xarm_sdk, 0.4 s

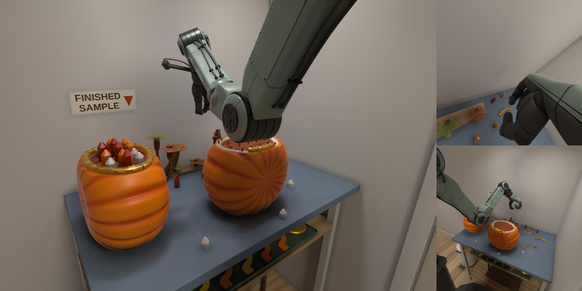R 630 -275 240, -2 -2 -100, 42 -91 1, 9, tips 22 36 129, 24 77 130, 8 53 89, -14 49 80. Base. Camera -7 336 414, 64 -70 -31, -73 -68 2
arm.set_servo_cartesian([630.4, -275.2, 239.6, 179.7, 1.6, 25.1])
arm.set_gripper_position(70)
arm.move_thumb(22.4, 36.1, 129.0)
arm.move_index(23.8, 76.7, 130.4)
arm.move_middle(8.0, 52.6, 89.3)
arm.move_ring(-13.7, 48.7, 79.7)
base.move(0.0, 0.0, 0.0)

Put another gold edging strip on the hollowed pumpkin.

arm.set_servo_cartesian([561.3, -339.0, 174.4, 178.1, 7.7, 4.0])
arm.set_gripper_position(72)
arm.move_thumb(22.4, 36.0, 129.0)
arm.move_index(23.4, 76.3, 130.8)
arm.move_middle(8.0, 52.7, 89.6)
arm.move_ring(-13.7, 48.7, 79.8)
